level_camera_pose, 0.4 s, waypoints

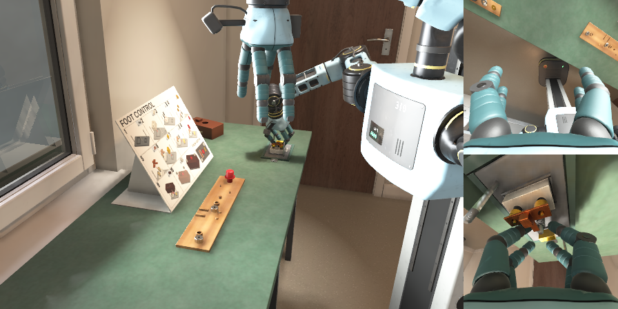R 204 579 1503, 23 91 33, -83 0 56, 21, tips 19 -18 131, 19 18 131, -19 17 131, -19 -17 131. L 51 165 601, 0 100 0, -20 0 98, 112, tips 19 66 131, 19 -66 131, -19 -66 131, -19 66 131. Base. Camera 617, 1 39 92, 100 -2 0
R551645626523591533417500556021t500500500i500500500m500500500r500500500 L513541400500600500480500598112t500500500i500500500m500500500r500500500 B500500500

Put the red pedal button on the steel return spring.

R549635622523592532419500559032t500493500i500507500m500509500r500492500
